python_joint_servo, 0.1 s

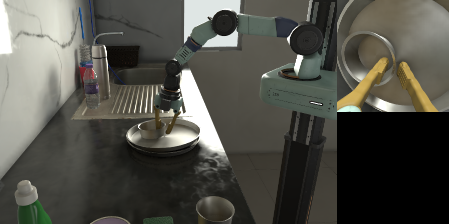R joints 62 72 69 0 29 -89, 247 -361 899, 8 -16 -98, -45 88 -17, 18. Torso joints 858. Camera 924 298 1340, -68 -64 -37, -68 73 -1
arm.servo_j([1.091, 1.257, 1.202, -0.006, 0.508, -1.560])
arm.gripper.move(0.018)
torso.move(0.858)

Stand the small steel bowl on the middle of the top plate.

arm.gripper.move(0.000)
